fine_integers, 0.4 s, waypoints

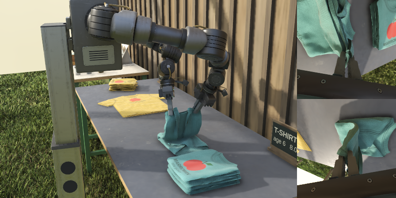R 485 -27 171, -31 41 -85, 13 -87 -47, 8. L 362 -37 173, 0 -35 -94, -32 -89 33, 8. Base. Camera -26 -1397 673, 20 94 -29, 98 -21 -3
48507,-2739,17113,-26326,-2794,3814,771,36162,-3745,17265,27537,-4545,766,757,0,0,0

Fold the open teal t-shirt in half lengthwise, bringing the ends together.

48509,-2732,17189,-26332,-2778,3785,799,36167,-3710,17331,27527,-4553,776,809,-1,0,1
